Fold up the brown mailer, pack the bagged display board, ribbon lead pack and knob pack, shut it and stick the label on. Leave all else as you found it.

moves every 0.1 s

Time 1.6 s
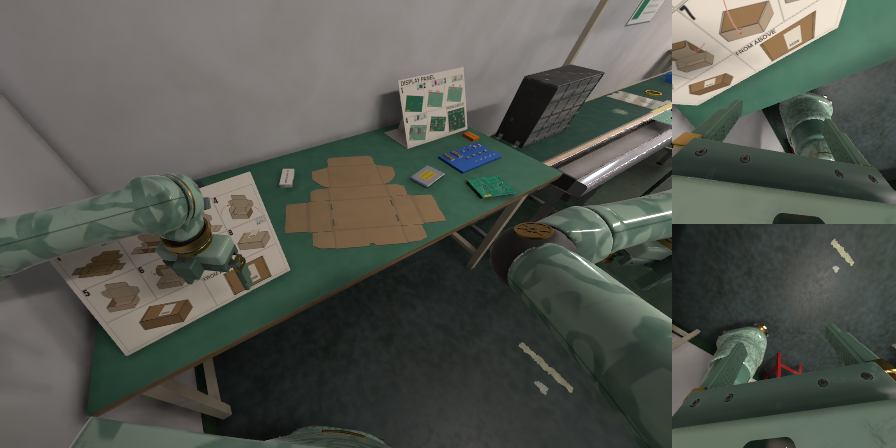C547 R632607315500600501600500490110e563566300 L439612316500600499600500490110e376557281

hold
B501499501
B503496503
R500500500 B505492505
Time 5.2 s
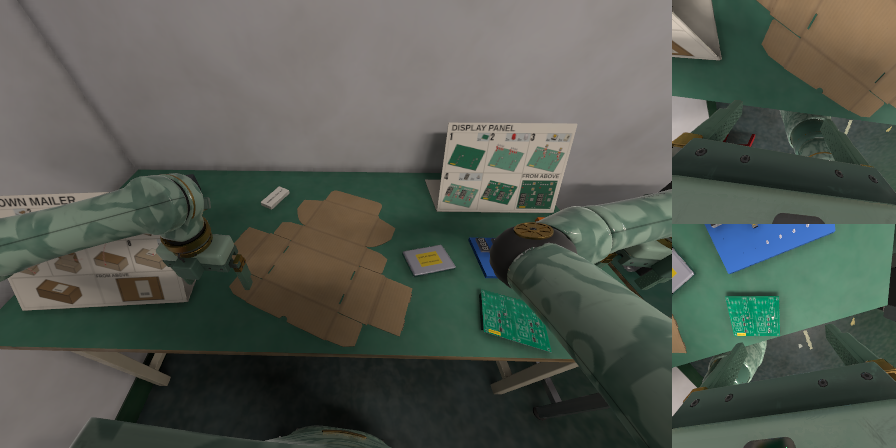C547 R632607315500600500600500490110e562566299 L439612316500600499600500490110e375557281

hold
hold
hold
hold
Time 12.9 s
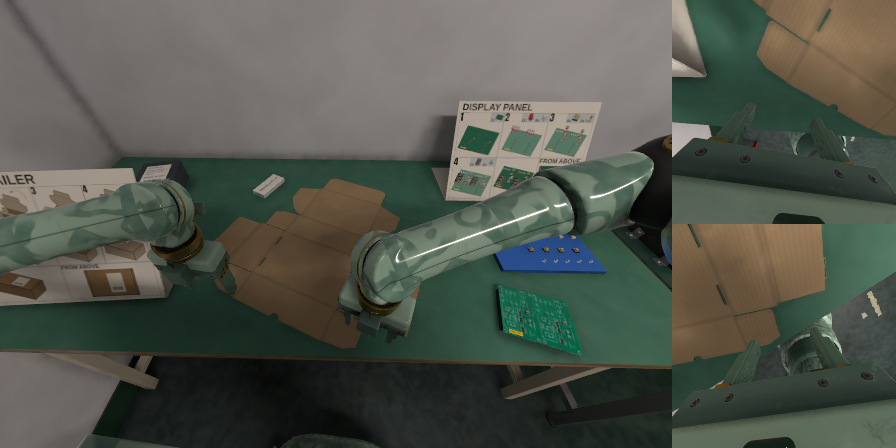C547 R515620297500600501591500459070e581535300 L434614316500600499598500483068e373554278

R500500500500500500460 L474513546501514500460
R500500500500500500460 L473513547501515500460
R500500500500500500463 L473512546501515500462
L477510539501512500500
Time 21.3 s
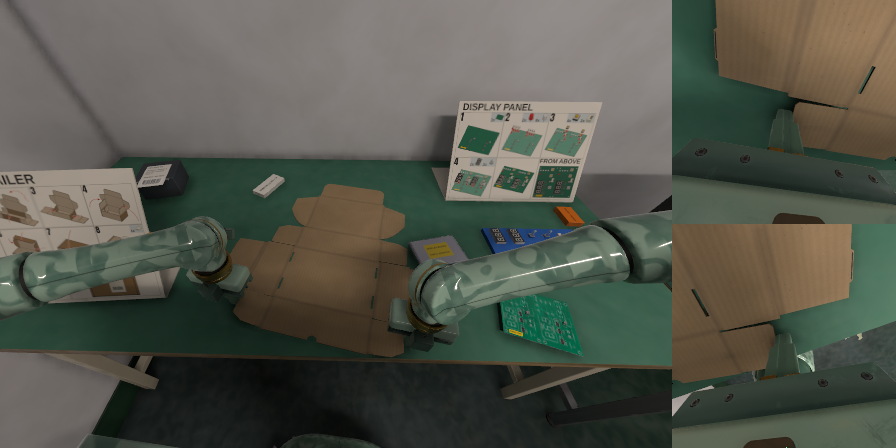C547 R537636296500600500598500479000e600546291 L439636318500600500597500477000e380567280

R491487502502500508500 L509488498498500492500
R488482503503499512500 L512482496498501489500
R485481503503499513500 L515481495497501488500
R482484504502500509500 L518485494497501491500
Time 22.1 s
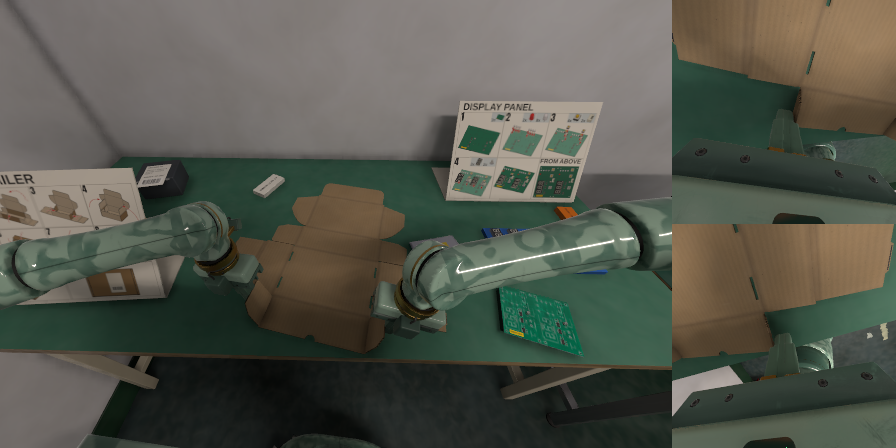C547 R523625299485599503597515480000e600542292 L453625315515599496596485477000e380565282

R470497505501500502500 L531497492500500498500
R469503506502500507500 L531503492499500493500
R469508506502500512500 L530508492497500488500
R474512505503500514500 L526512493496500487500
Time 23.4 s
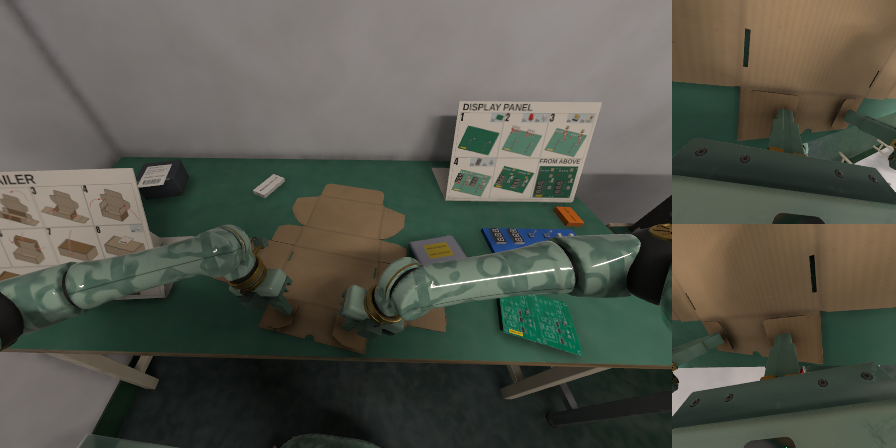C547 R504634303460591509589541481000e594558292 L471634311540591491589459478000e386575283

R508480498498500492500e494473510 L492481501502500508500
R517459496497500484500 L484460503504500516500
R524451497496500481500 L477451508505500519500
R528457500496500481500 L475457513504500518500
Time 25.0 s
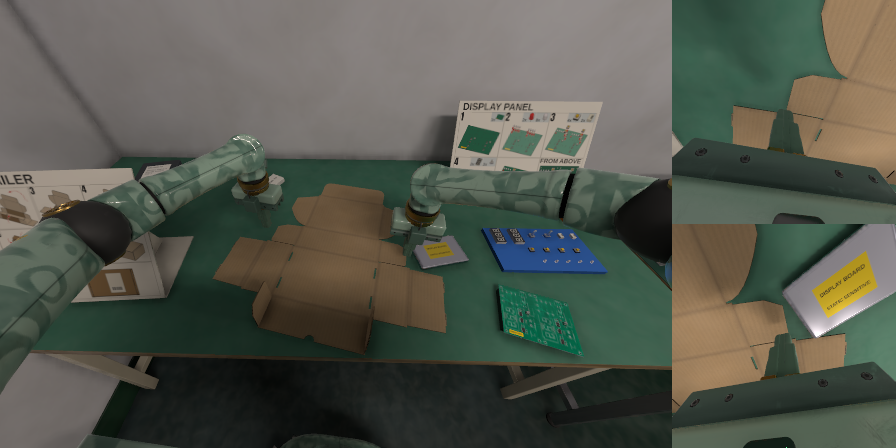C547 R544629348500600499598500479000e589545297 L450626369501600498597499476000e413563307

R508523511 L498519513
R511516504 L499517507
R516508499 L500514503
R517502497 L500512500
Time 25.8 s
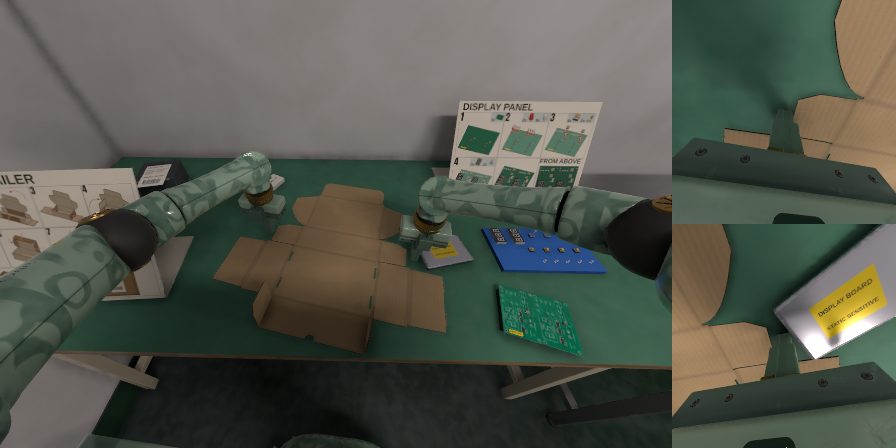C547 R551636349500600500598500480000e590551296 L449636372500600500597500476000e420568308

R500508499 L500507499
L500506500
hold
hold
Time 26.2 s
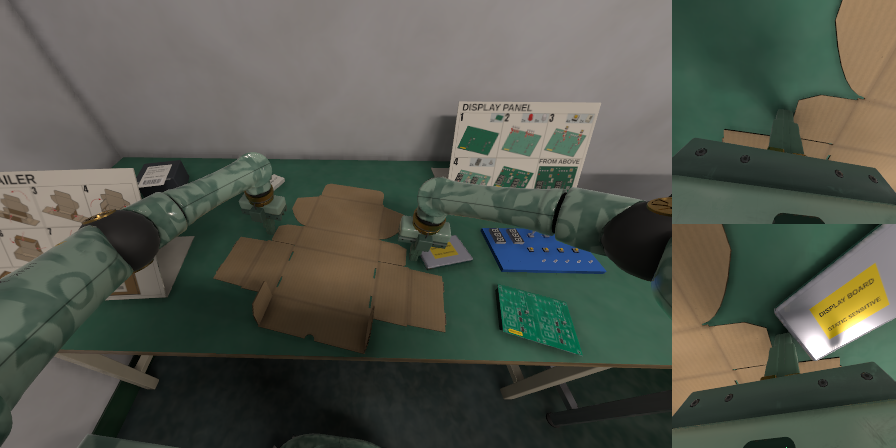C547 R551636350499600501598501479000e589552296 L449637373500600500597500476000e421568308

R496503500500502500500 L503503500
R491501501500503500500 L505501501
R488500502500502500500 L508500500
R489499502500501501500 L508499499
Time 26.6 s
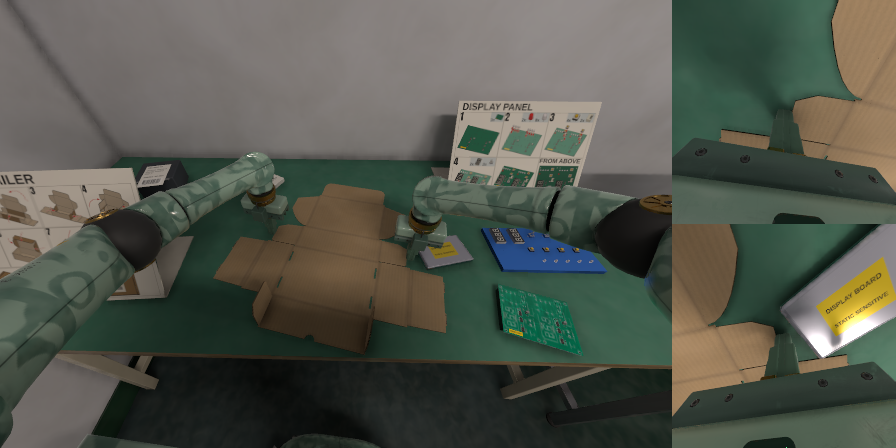C547 R548636350501600500597499477000e588552297 L451636372500600500597500477000e422568308

R491493501501501504500 L507493498499500496500
R490486502502500509500 L509486498498501491500
R487480502503500513500 L514481497497501488500
R483480503504500513500 L518480496497500487500
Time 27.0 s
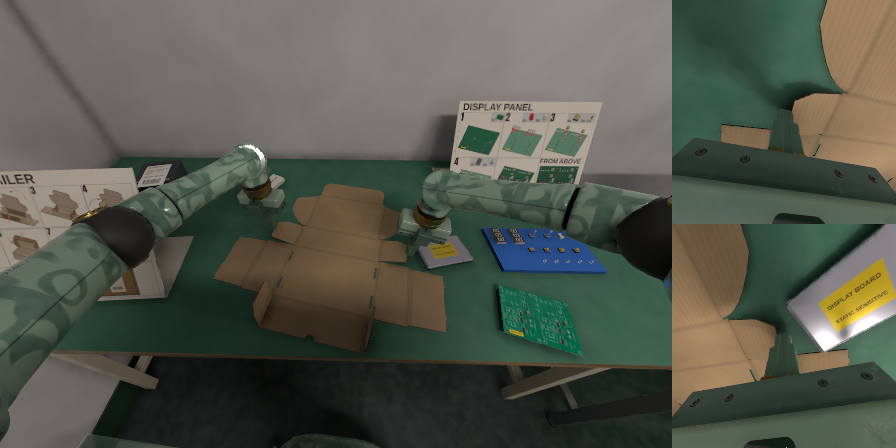C547 R547630351490599503597510476000e592550295 L452631372509600497597490477000e420567308

R479483504503500510500 L522483495498500490500
R481487504 L519488495499500495500
R480489505500500501500 L519489495500500499500
R478492505499500499500 L522491494501500501500
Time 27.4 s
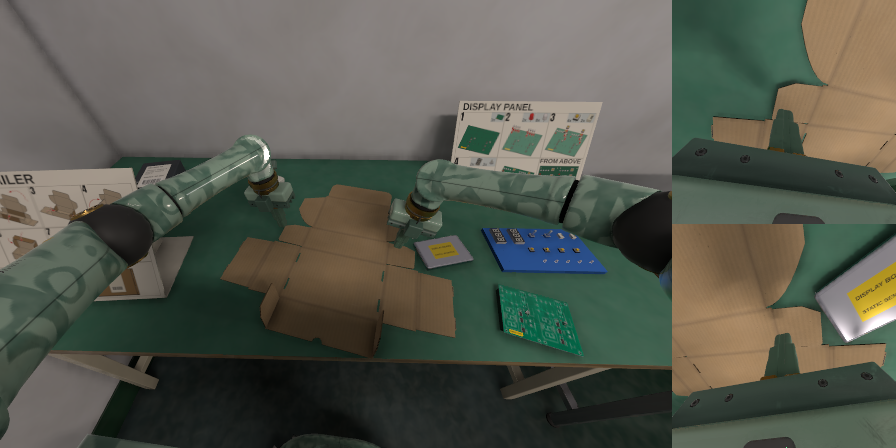C547 R537625353484599504596516477000e590549296 L462626370516599496596484477000e419566308

R473495506e475495510 L526494493
R470497507501500502500 L530498492499500498500
R468502507502500507500 L532503491498500493500
R470508507503500511500 L531508491497500488500
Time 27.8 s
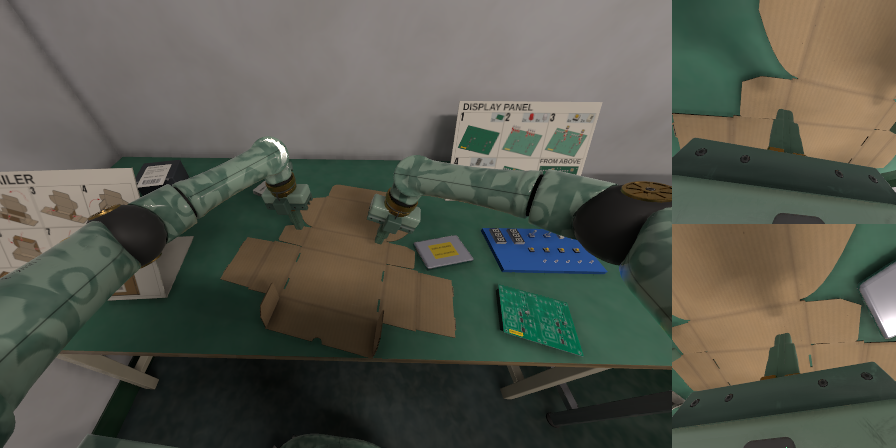C547 R525625356478598505595522477000e581549299 L474626367522598495595478477000e424567309

R474513506504500513500 L526513493497500487500
R480516504504501513500 L519515495497500488500
R487516503503501510500 L514516496497500490500
R492514502502500508500 L510514497498500492500
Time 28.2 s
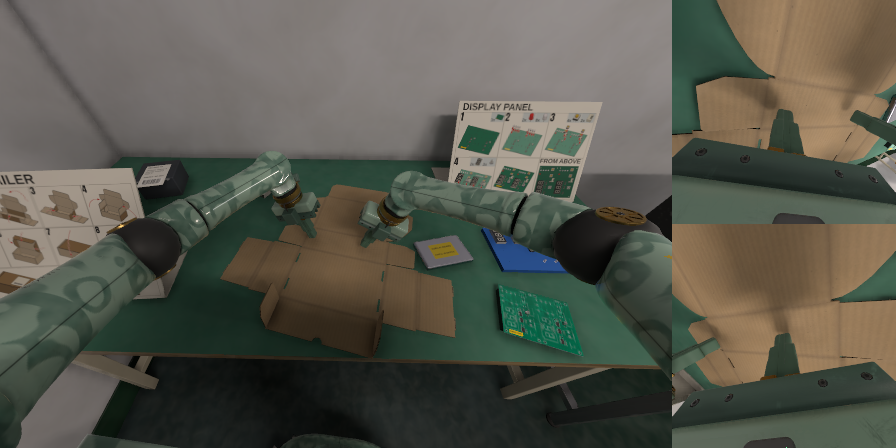C547 R517632358463593509590538478000e579558298 L482633365537592490590462479000e427572307

R495509501 L506508498
R497504499501500502500 L502503499500500498500
R499500499
hold
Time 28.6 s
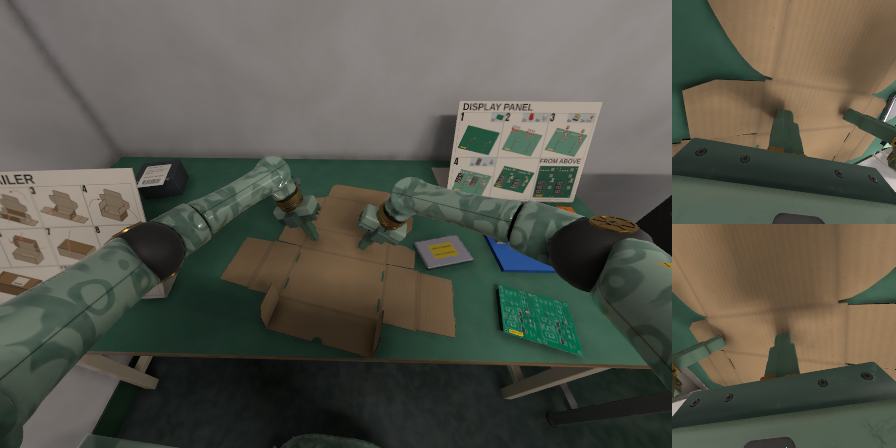C547 R516634358460591510589541478000e579560297 L483634365540591490589459478000e429573307

hold
R521493493498501493500 L495494500502501507500
R543488486496501486500 L488488502504502515500
R555489483496501481500e525472498 L475487506505501519500
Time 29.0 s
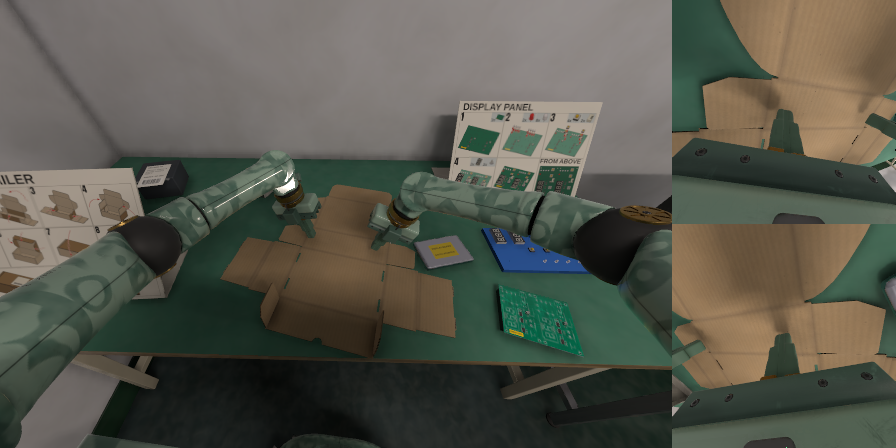C547 R524631355469595508592532477000e584556297 L481632365530595492592469476000e428571307

R556496482495501480500e518476498 L461493510505500520500
R551503484494500481500e512484498 L451499513505500518500
R545507487495500484500e508492498 L451501513504501515500
R535509489497500489500 L463504509503500510500
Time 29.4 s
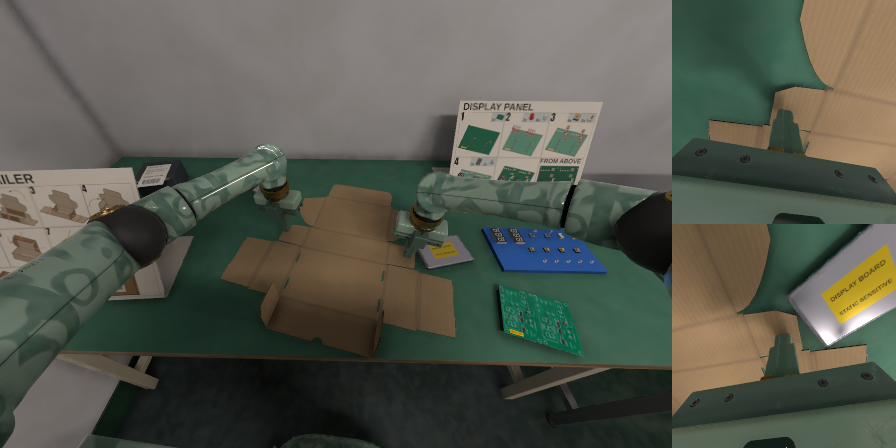C547 R548632348497600502597503475000e591549296 L460631371503600499597497474000e424567309

R527507492498500494500 L476505506501500505500
R521504493 L485507503500500502500
R518501495 L490506502
R510501498 L495506501
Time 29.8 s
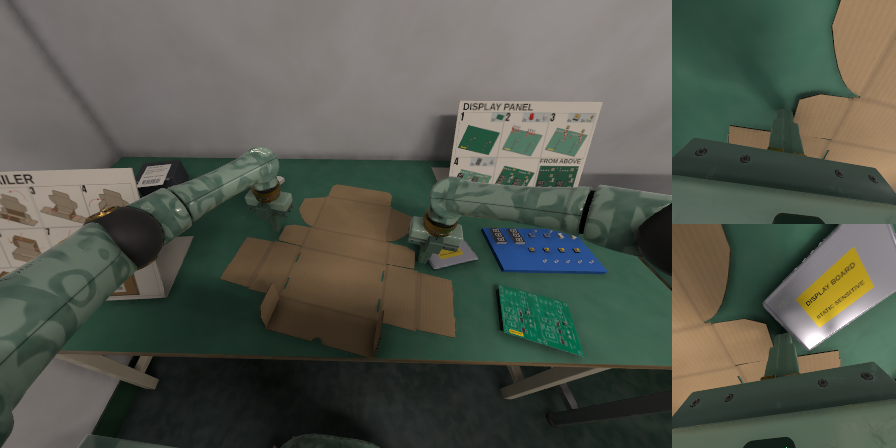C547 R556634346500600500597500475000e595549293 L454634372500600499597500475000e423567308

R501503501 L499506500
R497507502 L501509500
R498510501 L500511499
R500507499 L500507499
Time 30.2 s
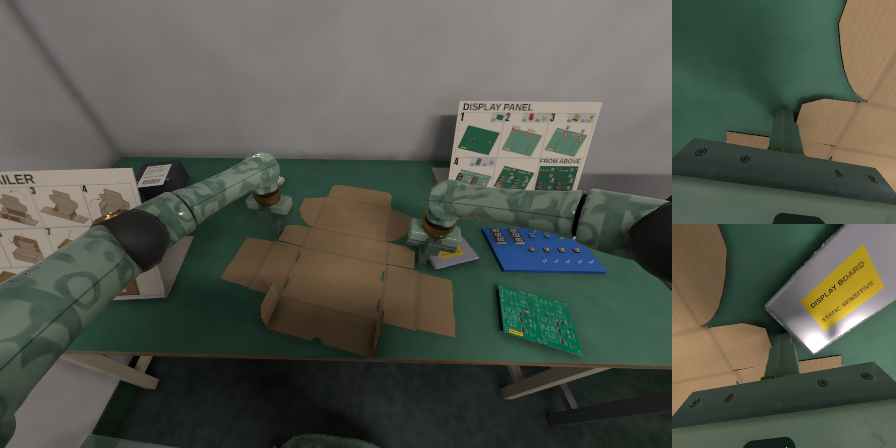C547 R555636347500600500597500475000e594550294 L454637373500600500597500475000e424568308

R500505499 L500505499
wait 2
R496503501 L504503499
R492502502 L508502498
R488501503 L512501497
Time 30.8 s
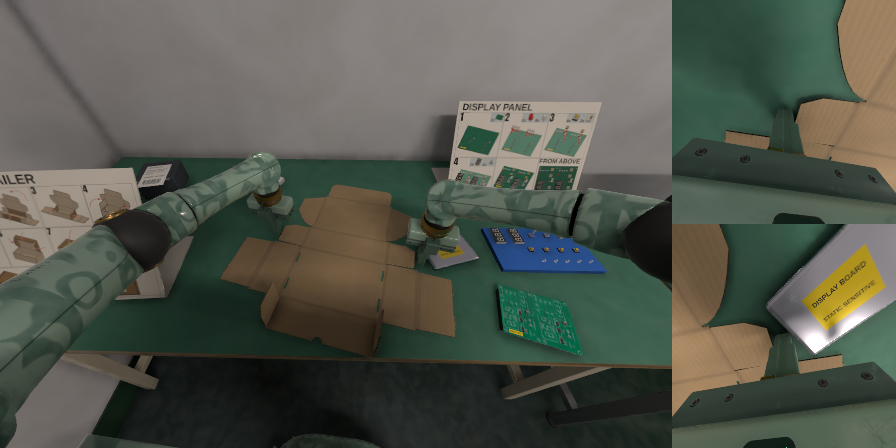C547 R555636347501600500597499475000e593551295 L455636372499600500597500475000e425568309

R489500503 L511500497
R493495502501500503500 L508495498499500497500
R492489502502500507500 L508489498499500493500
R489483502503499511500 L511483497498500489500
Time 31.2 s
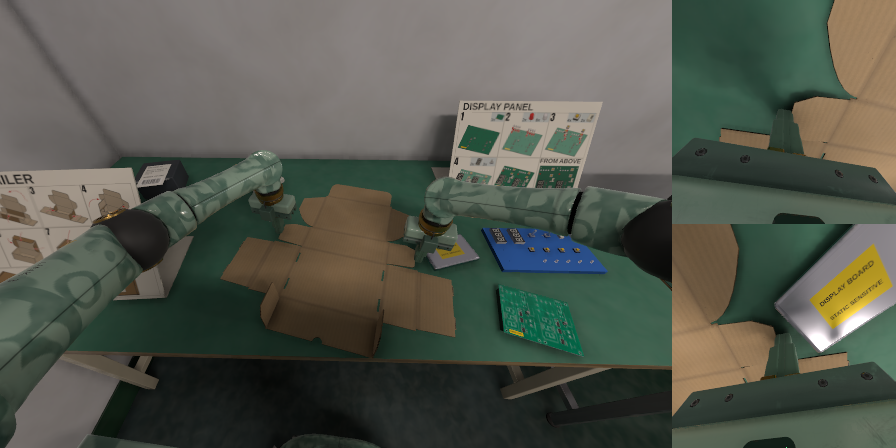C547 R553634348498600501597502475000e594550294 L457634372503600499597497475000e424568308

R487482502504500513500 L513482496497500488500
R484483503503500511500 L516484495497501489500
R481486504502500508500 L519487495498501492500
R477490505501500504500 L522491494
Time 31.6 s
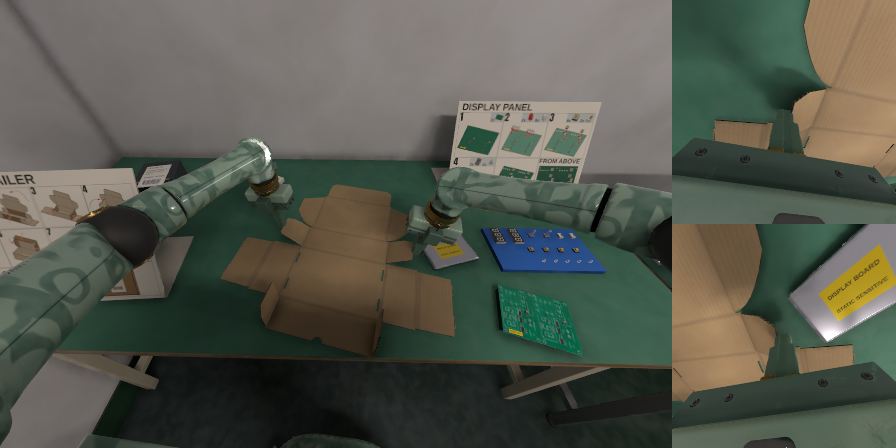C547 R549627349485599504596515476000e598548292 L460627371515599497596485476000e421566309

R475494505500500501500 L524495493499501499500
R475496506500500499500 L523496494500500501500
R475495506500501499500 L524494494500500501500
R473497506501500502500e479498510 L527497492500500499500
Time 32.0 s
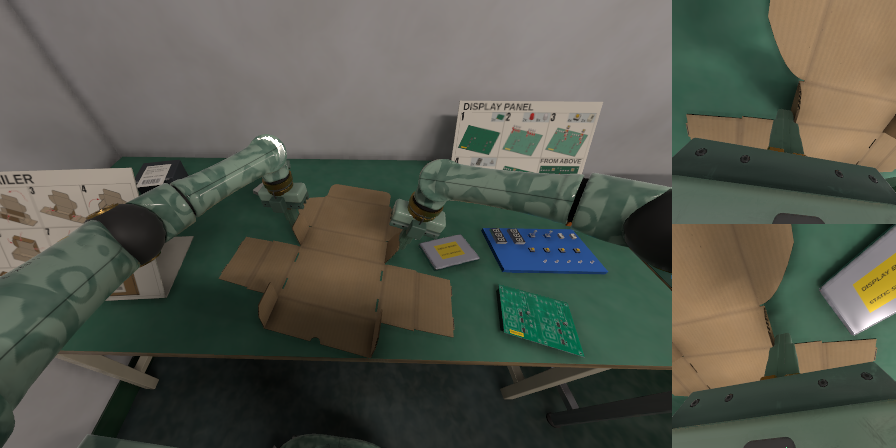C547 R540625351485599504596515476000e591547296 L469625368515599496596484476000e424566309

R472500507501500505500e483503507 L528501491499500495500
R472505508503500509500e489511503 L529506491497500491500
R473510507504500512500 L527510492496500488500
R478513505504500512500 L522512494497500488500
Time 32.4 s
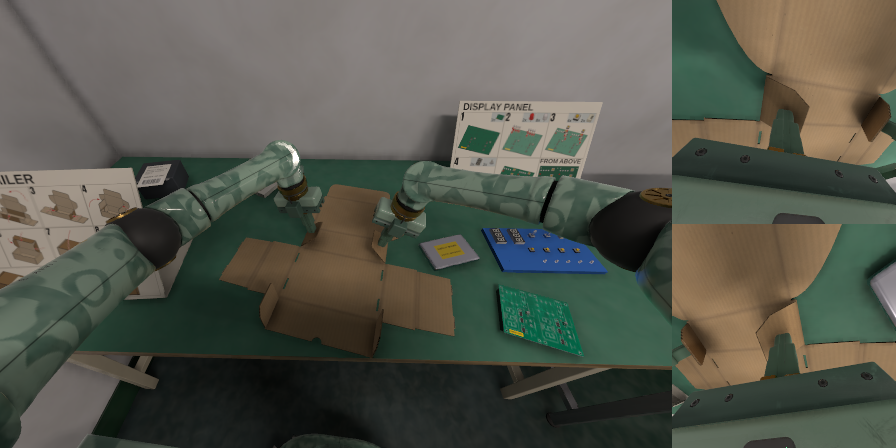C547 R527627354474596507593527476000e585551297 L483627365526596493593473476000e429569309

R484515503503500511500 L516514495498500489500
R489514502502500509500 L511514497498500491500
R493513501502500506500 L508513497498500494500
R496508500501500504500 L505508498499500496500
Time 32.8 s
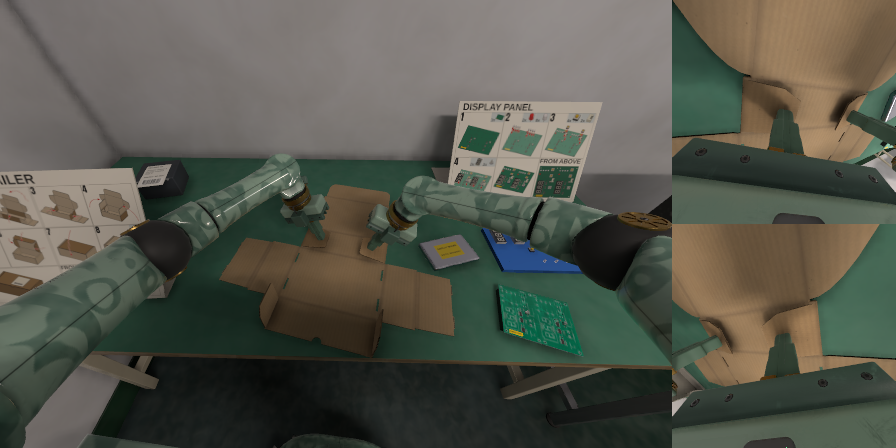C547 R521633355462592510589539478000e585559296 L488633364538592490589461477000e432573307

R498504500
R499502500
hold
hold
R507481498498500492500 L493481501502500508500
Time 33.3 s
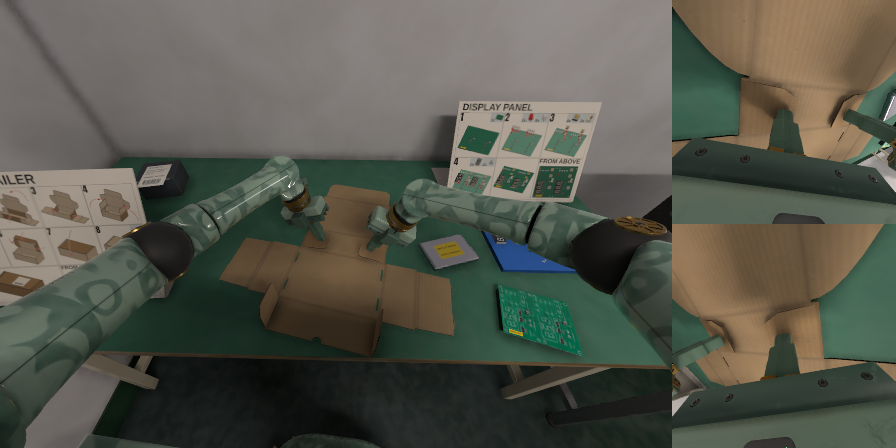C547 R521633356460591510588541478000e585560296 L488633364540591490588459477000e432574307

R515460496496500484510 L484460503504501516500e486474510
R520450494496499482506 L478451502506502518500
R518455492496496483505 L477456495505504517510
R511470493498489486500 L479470480504511513508
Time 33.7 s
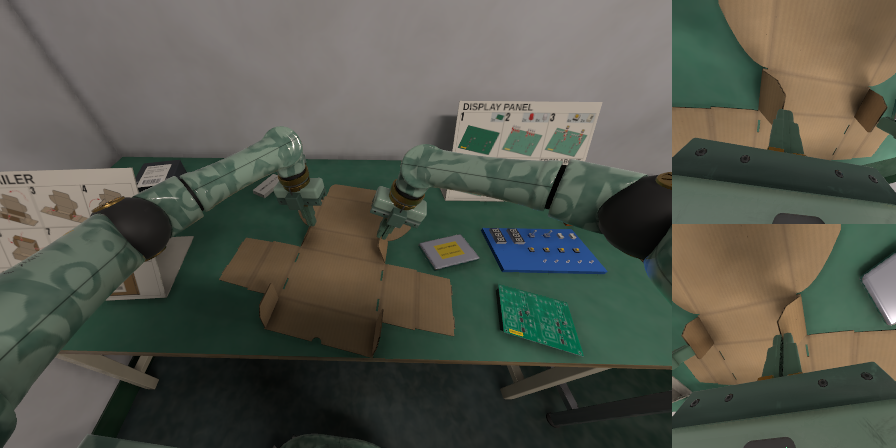C547 R528616354482598505596519478010e585544299 L481616364518598496594482473006e425563311

R501484494499481491519 L481484464503519508507
R495494493500476495500 L482494452502523504500
R493497493501475496515e493498502 L482497447502525503508
R492499493501474497500e492499502 L483499445502526503500
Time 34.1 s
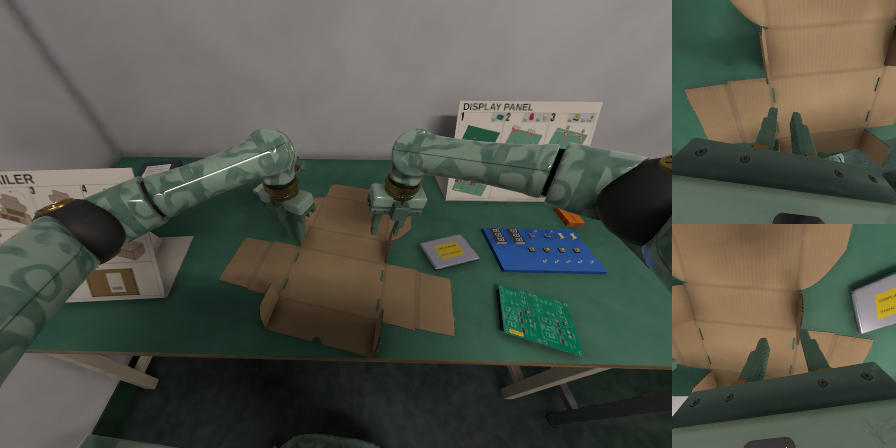C547 R527612351491600501599509510044e582541300 L474612346509600497583491444019e410562306

R492498494501474497514 L483499445501527503507
R492499494501474497500 L483499445501527503500
R492499493501475497515 L484500445501526503506
R492499493501475497500 L484499445501526502500
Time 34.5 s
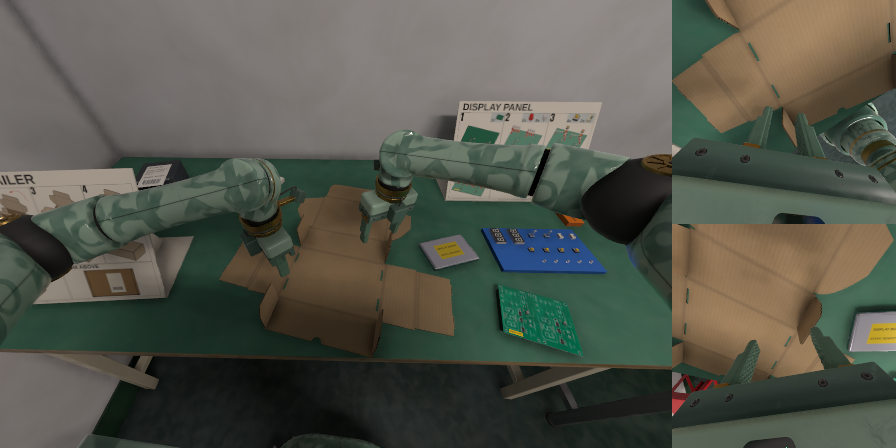C547 R524612348495600500589505546073e579542300 L467612323504600498556496417032e398563299

R492499494501474497514 L484499446501526502507
R492503494501474498500 L484502449501527503500e481505484
R492509494501474498512 L484506453501527503505
R492521494501474498500 L486512461501527502500
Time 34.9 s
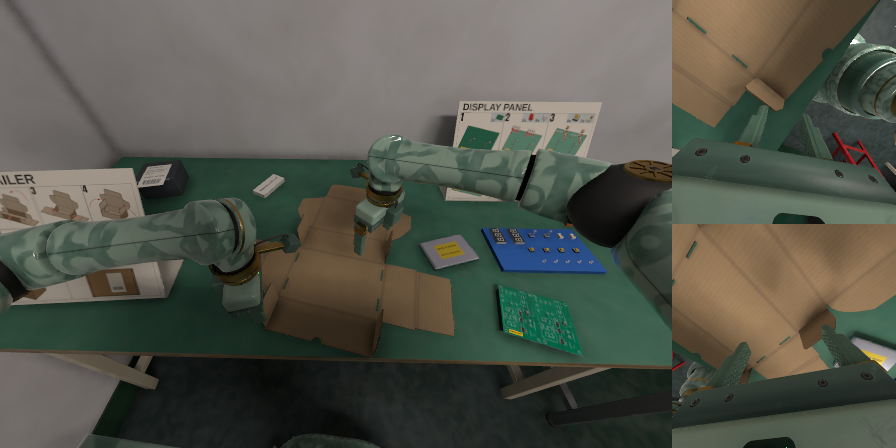C547 R520613346499600500564501576099e576544301 L461613302501600499520499402044e389565292

R492532494501474499509 L488519471501527501505
R493543493500474500500 L490526480500526501500
R494546494500476500500 L492529487500524501500
R496539496501484500500 L495528494500516500500
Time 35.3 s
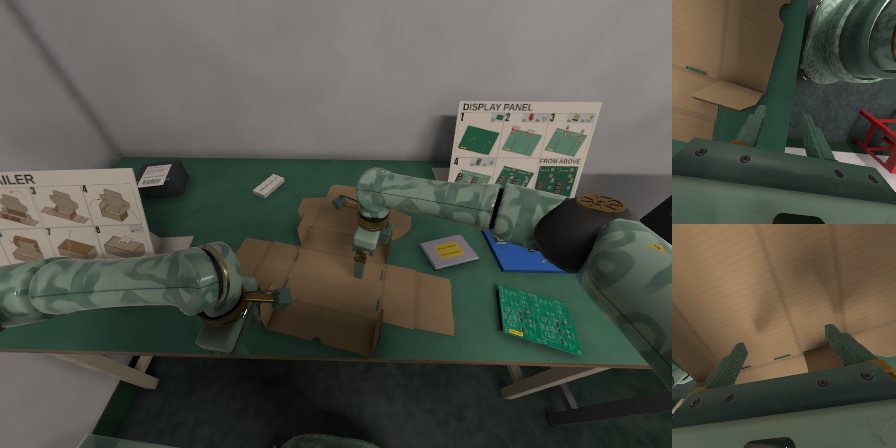C547 R517630344500600499531501595108e572556300 L457623293500600500482500402049e385571284

R497527498501493500500 L498524499500508500500
R499514499 L500514501
L501506501
hold
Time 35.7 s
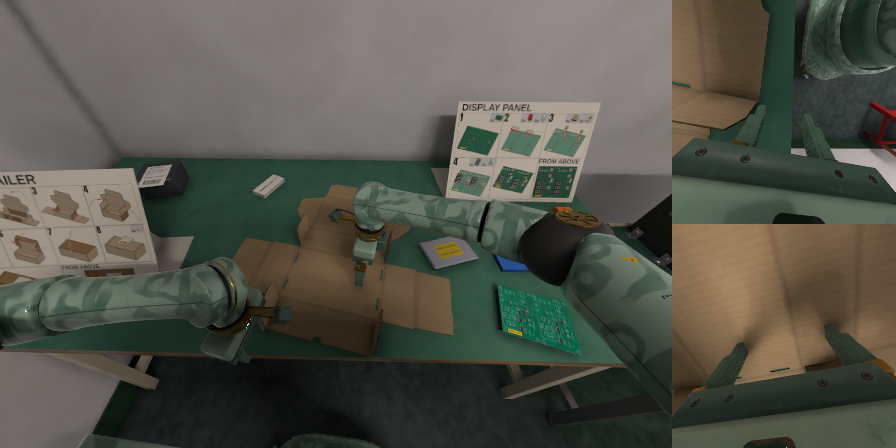C547 R517636344500600500525500597108e570560300 L456630293500600500475500403049e385575282

hold
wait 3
L499499501
hold
L500499501
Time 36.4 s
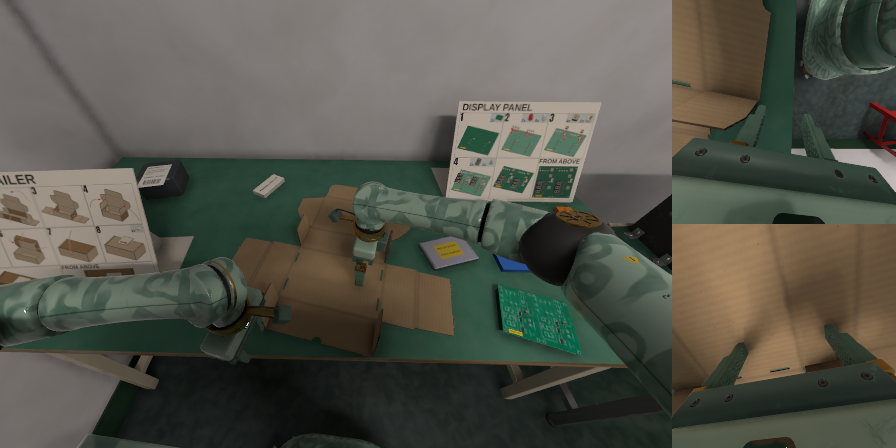C547 R517635344500600500525500597108e570560300 L456630293500600500475500403049e385575282

hold
hold
R499509498 L503500505
L506497510501500500500
L506488515506499498500
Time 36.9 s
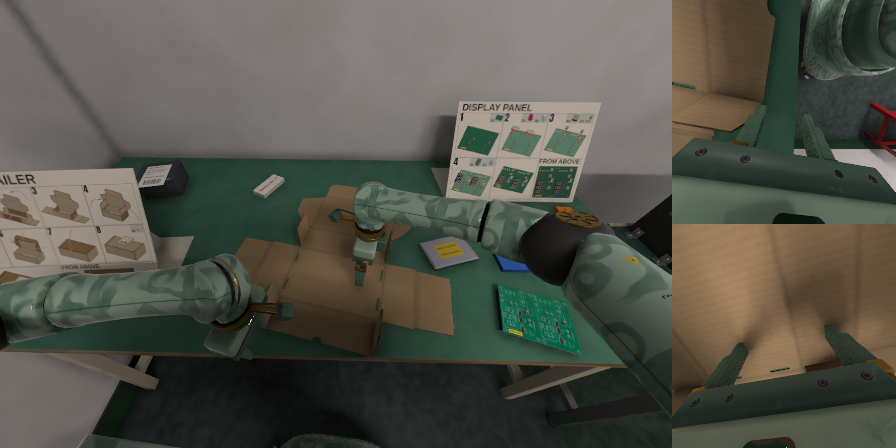C547 R517635344500600500525500597108e570560300 L457630295500600501475501403049e386575283

L505479518512499497500
L505477524516500496500
L506480529516500496500
L507485532515500496500
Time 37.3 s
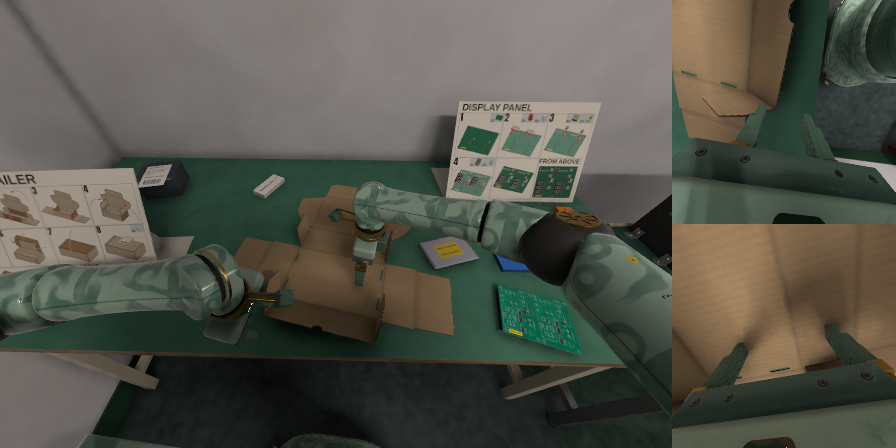C547 R517635344500600500525500597108e570560300 L460621303505598519476520405049e386573284

L508490534515500496500e503506499
L508495535514500496500
L508499534514500496500
L509499533515500496500
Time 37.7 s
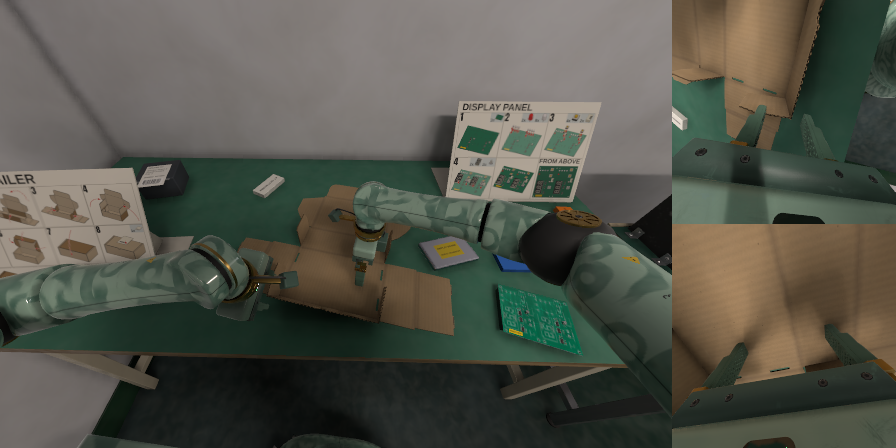C547 R517635344500600500525500597108e570560300 L463618317510592538478540411049e387575284

L510498531514500497500
L518499521507500498500
L526501510499500500503
L529505502491500502500
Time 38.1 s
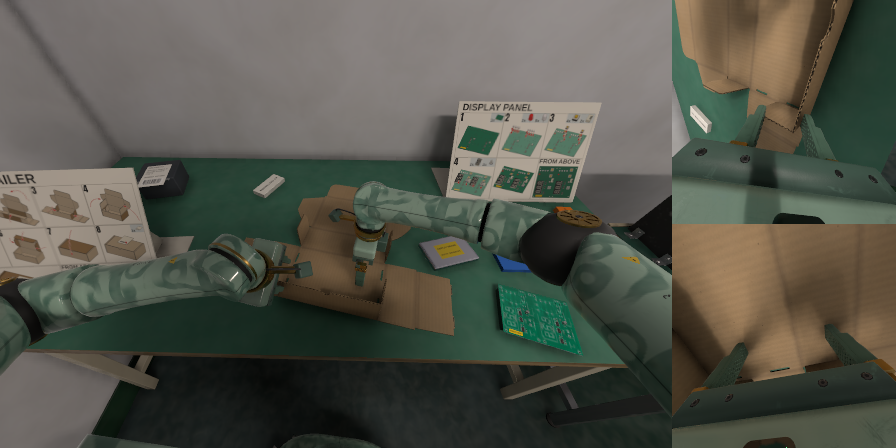C547 R517635344500600500525500597108e570560300 L470618325512587547478549415053e393579287

L526508498485500504503
L523512497482500504500
L520514497481500504500
L515519498481500504500
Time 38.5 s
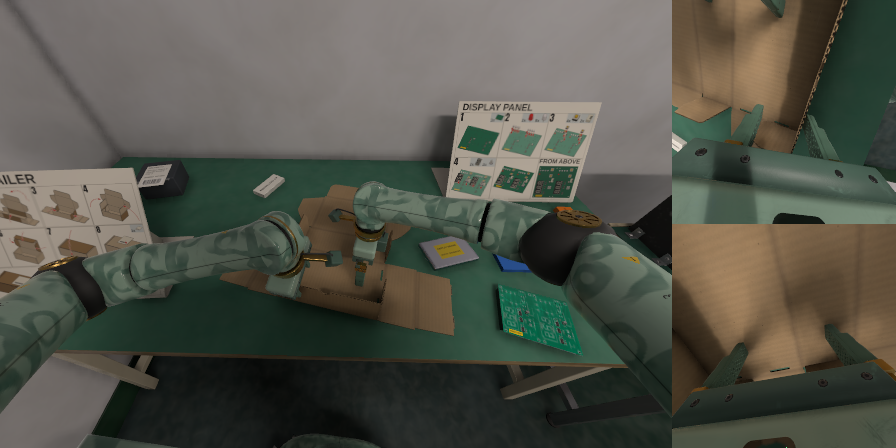C547 R517635344500600500525500597108e570560300 L479623324505597524476525406057e407579296

L510523499482500504503
L506524500485500503500
L504523501489500502500
L502521501493500501500
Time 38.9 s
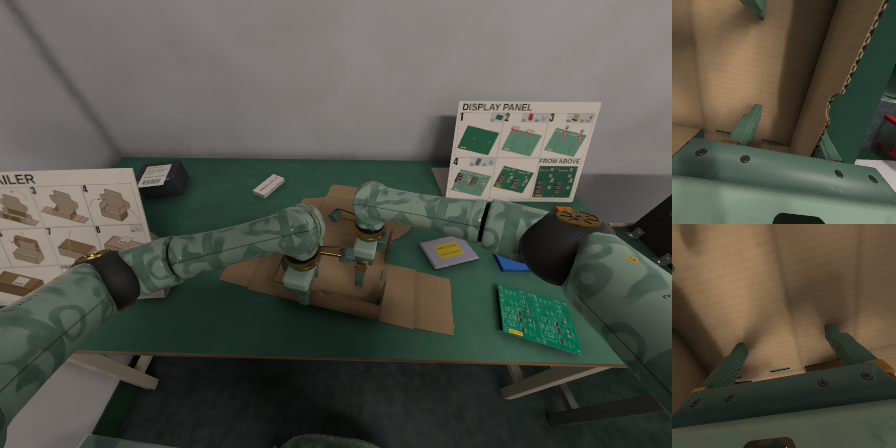C547 R517635344500600500525500597108e570560300 L482632323500600502476502403060e415581299

L500518502495500501500
L499511501
L499505501
hold
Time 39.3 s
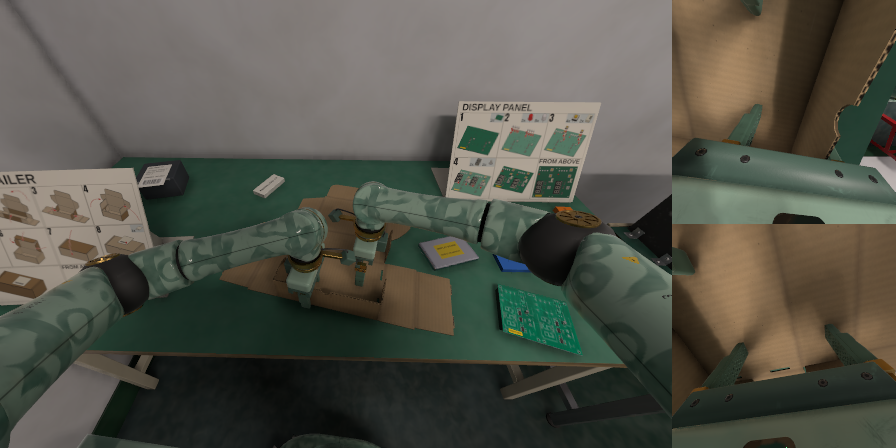C547 R517635344500600500525500597108e570560300 L483636324499600498476498403060e416582299

hold
R503497499500499500500 L499507501
R508486502 L499509501
R516482519500499501500 L499510500
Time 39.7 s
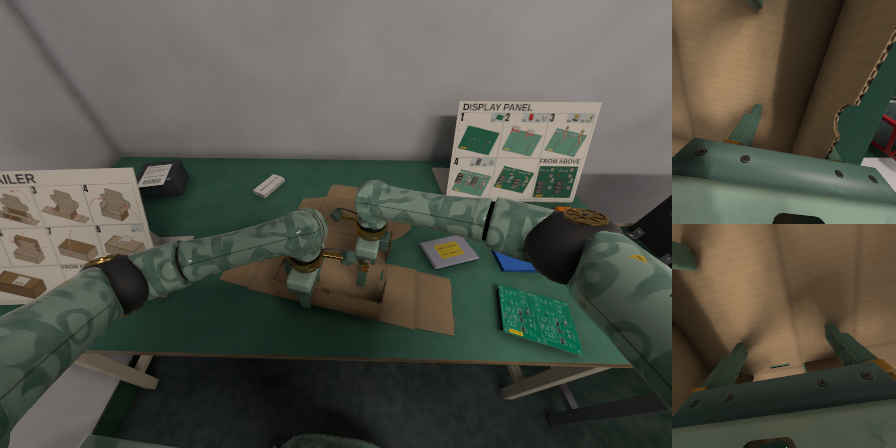C547 R518633344500600500524500597108e572559300 L483636324500600499476499403059e416582299

R523488533
R529495528e502494501
R530496513
R523496497
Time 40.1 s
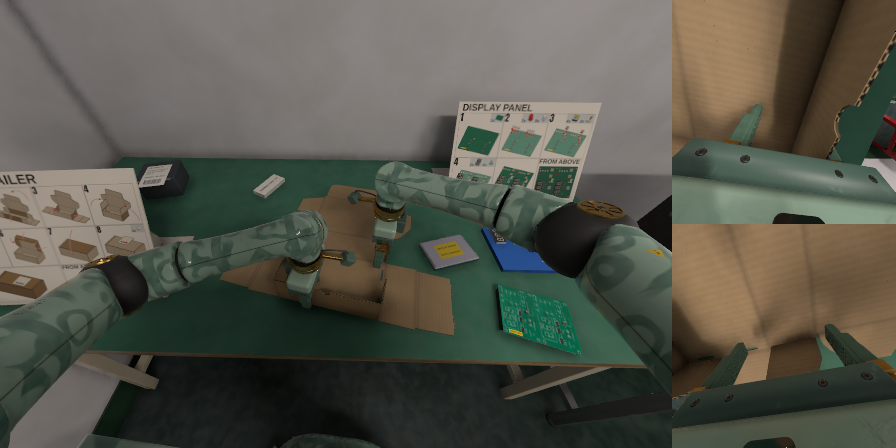C547 R529629353499600500523501597108e575556300 L483636324500600500476500403059e416582298

R512495487500501500495
R503488485
R498481486500500499487
R495479485
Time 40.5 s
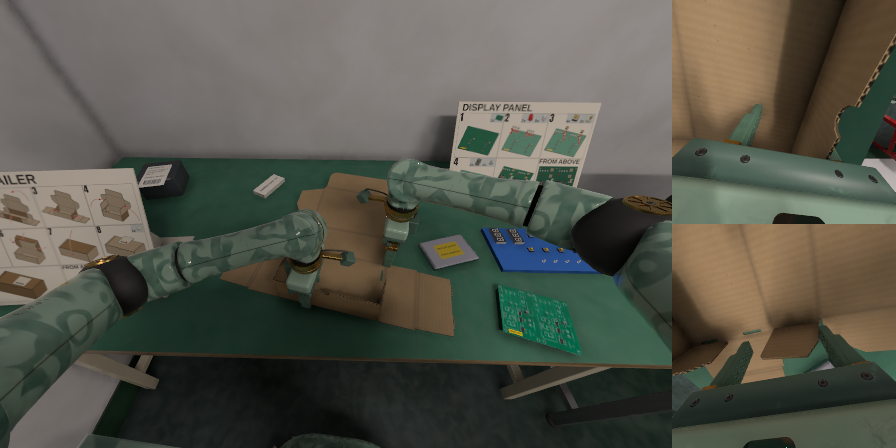C547 R532624348500600502524498597092e583552298 L483636324500600500476500403059e416582298

R494481480498500500486
R493485476
R493491474497500501494
R492497472
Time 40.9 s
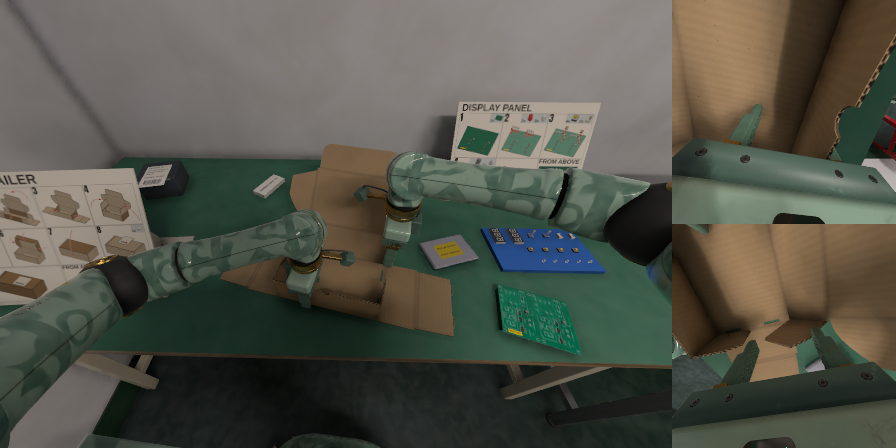C547 R530616340500600502524498597074e588547298 L483636324500600500476500403059e416583299

R492501472497500500497
R493505474
R494509478498500500494
R495511483498500501500
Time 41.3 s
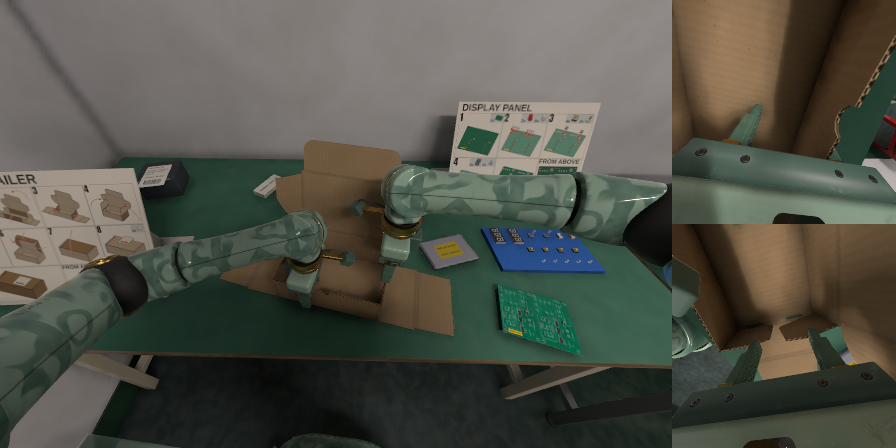C547 R527616329500600502524498597065e590546297 L483636324500600500476500403059e416583299

R497512488
R499510493
R499508496498500500493
hold
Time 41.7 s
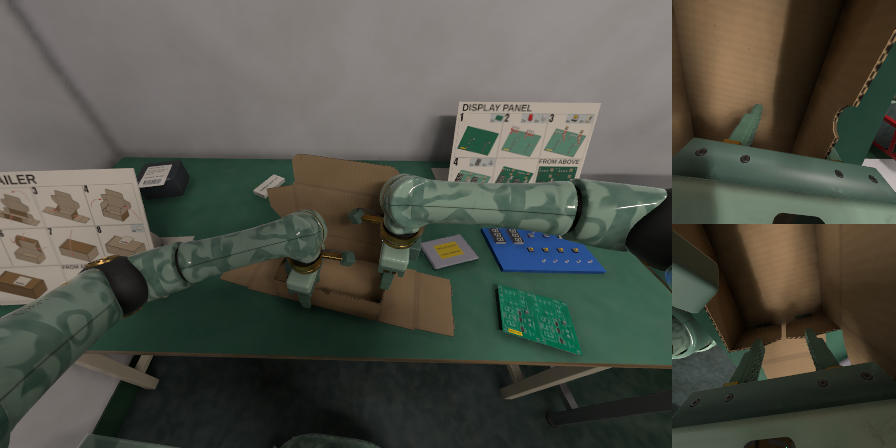C547 R527618326499600501524499597057e591547296 L483636324500600500476500403059e416583299

hold
hold
R500508499 L499494499498500501500
R500509499 L500479498499500500510
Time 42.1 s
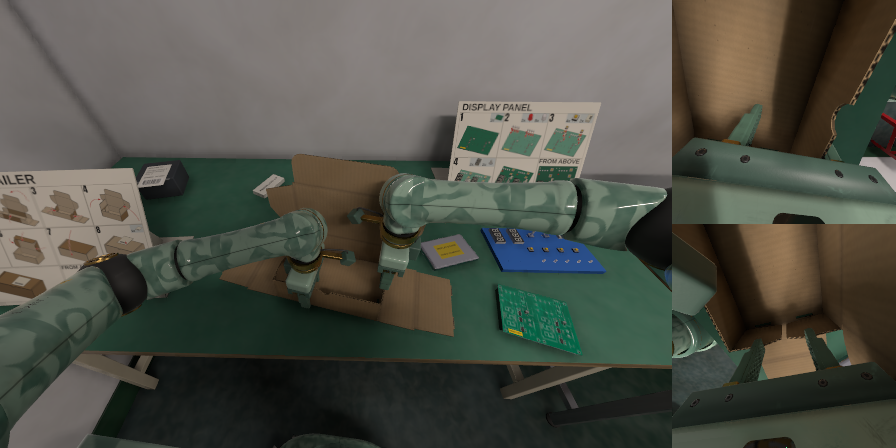C547 R526618326499600500524500597057e591547296 L483634323499600499476499403062e416582298

L501462500
L499454501500500500504e496474514
L493454505500497500500e493472513
L485460509500492500483e486472509
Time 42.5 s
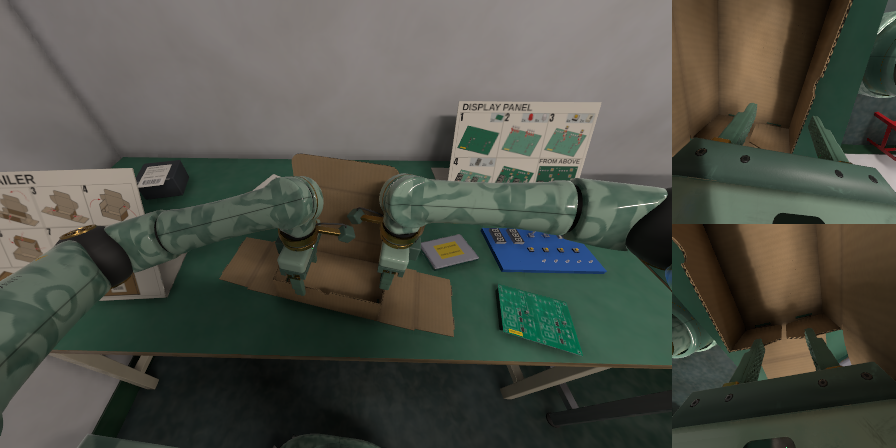C547 R526618326499600501524499597057e591547296 L481616325500600500479500402073e413572304

L470473515499484500500e477477501
L457486520499478500477
L451494523499475500500
L450497524500473501486
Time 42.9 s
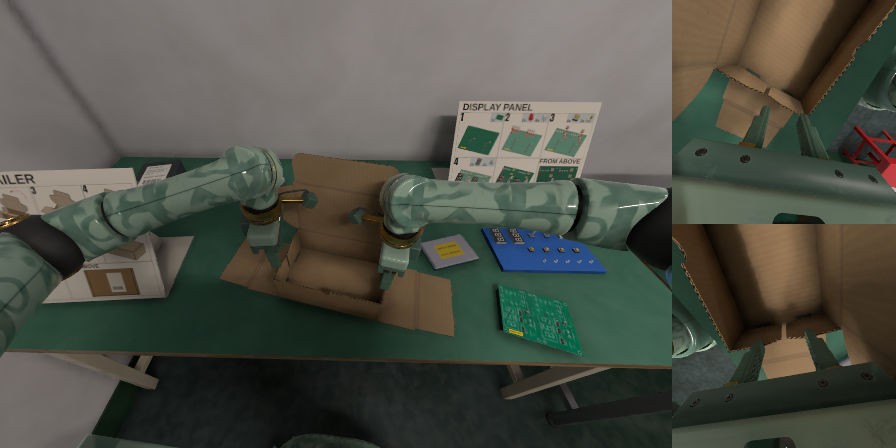C547 R527618326500600501524499597057e591547296 L463610333501600500511500401025e401564301

L453500523500472501500
L456502521500472500491
L461505518500472500500
L465509516500471500495
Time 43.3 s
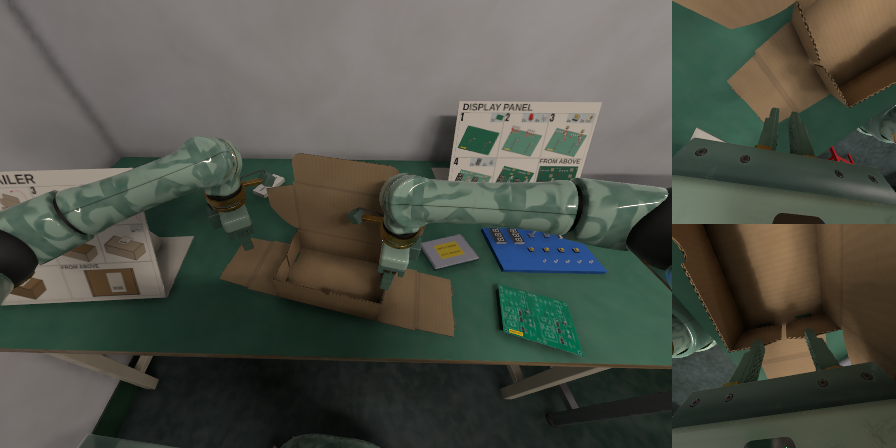C547 R527618326500600501524499597057e591547296 L445611341500600500551500414010e391560296

L469512515500470500500
L472513514500469500497
L474514513500469500500
L474514513500470501495
